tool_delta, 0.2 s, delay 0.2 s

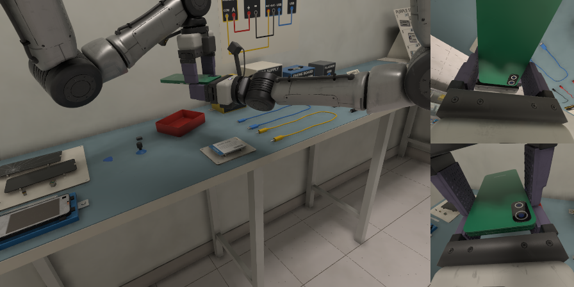R -50 179 693, -86 -1 51, 51 1 86, 74. L -54 145 695, 0 100 0, 51 0 86, 74. Base. Camera 1193, -4 45 89, 100 9 0

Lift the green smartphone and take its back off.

R499500500500500500486 L500500484500500500486 B500500500
